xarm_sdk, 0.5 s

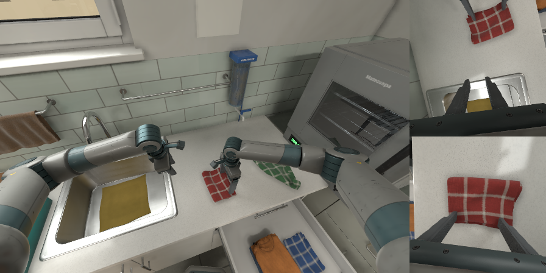R 555 -84 932, 0 1 -100, 94 34 0, 108. L 529 169 1071, 25 -9 -97, -94 -27 -21, 40. Base. Head 3 45. Camera 138 5 1668, 70 4 -71, 5 -100 0
right.set_servo_cartesian([554.6, -84.5, 931.9, 179.8, -0.4, 110.0])
right.set_gripper_position(719)
left.set_servo_cartesian([528.9, 169.2, 1071.1, -167.5, -8.7, -75.8])
left.set_gripper_position(268)
base.move(0.0, 0.0, 0.0)
head.move(3.1, 44.9)

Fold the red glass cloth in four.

right.set_servo_cartesian([555.4, -86.5, 926.1, 179.8, -0.3, 110.0])
left.set_servo_cartesian([528.9, 169.3, 1071.1, -167.5, -8.7, -75.8])
